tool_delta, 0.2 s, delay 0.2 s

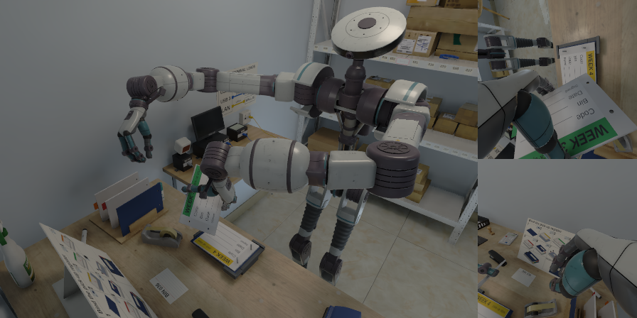R -324 536 886, 32 91 -25, -57 -3 -82, 12, tips 21 41 154, 34 74 155, 9 74 155. L -107 663 811, -62 64 45, -77 -60 -21, 119, tips 21 26 145, 30 -139 149, 6 -138 150. Base. Camera 916, 1 52 85, 100 -1 0

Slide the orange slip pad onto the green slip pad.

R420481511481497550498t500501500i500500500m500499500 L517454523522537464500t499494502i499516504m500506501 B500500500
